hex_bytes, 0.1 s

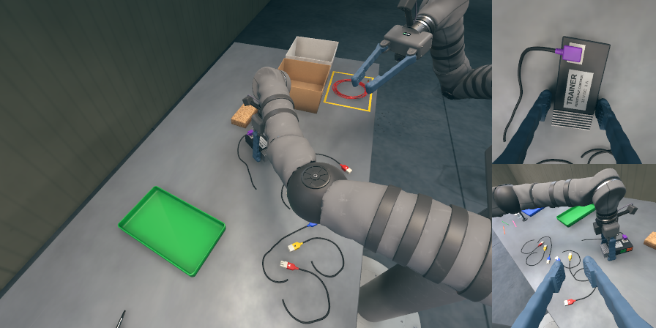R 294 351 544, -73 50 -47, -49 10 87, 30. L 53 594 534, 0 100 0, 84 0 54, 72. Camera 613, -2 78 63, 100 3 0

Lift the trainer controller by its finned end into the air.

800800800800800800C1B80780A800800800800BE7
